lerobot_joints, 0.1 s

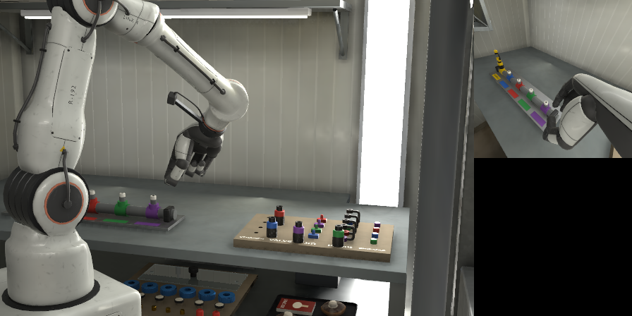R joints -1 8 117 32 72 -91, 480 195 117, -37 28 -89, 61 79 -1, 12, tips 24 43 154, 25 90 156, 9 62 106, -14 57 94, -31 55 84. Torso joints 459. Base. Camera -445 -993 472, 69 70 -19, 71 -70 1
{"j1.pos": -0.8, "j2.pos": 8.0, "j3.pos": 116.9, "j4.pos": 32.3, "j5.pos": 72.4, "j6.pos": -91.4, "grip.pos": 9, "thumb_x.pos": 24.2, "thumb_y.pos": 42.8, "thumb_z.pos": 154.5, "index_x.pos": 24.8, "index_y.pos": 90.3, "index_z.pos": 156.3, "middle_x.pos": 8.7, "middle_y.pos": 62.1, "middle_z.pos": 105.6, "ring_x.pos": -14.1, "ring_y.pos": 57.0, "ring_z.pos": 94.1, "little_x.pos": -30.8, "little_y.pos": 55.4, "little_z.pos": 84.2, "t1.pos": 458.5, "forward.pos": 0.0, "left.pos": 0.0, "turn_left.pos": 0.0}

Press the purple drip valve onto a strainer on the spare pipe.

{"j1.pos": 3.8, "j2.pos": 4.3, "j3.pos": 118.4, "j4.pos": 30.0, "j5.pos": 66.7, "j6.pos": -92.0, "grip.pos": 9, "thumb_x.pos": 24.3, "thumb_y.pos": 42.8, "thumb_z.pos": 154.5, "index_x.pos": 24.2, "index_y.pos": 90.0, "index_z.pos": 156.1, "middle_x.pos": 8.3, "middle_y.pos": 62.2, "middle_z.pos": 105.0, "ring_x.pos": -14.2, "ring_y.pos": 57.1, "ring_z.pos": 93.7, "little_x.pos": -30.5, "little_y.pos": 55.4, "little_z.pos": 84.3, "t1.pos": 458.5, "forward.pos": -0.1, "left.pos": 0.0, "turn_left.pos": 0.0}
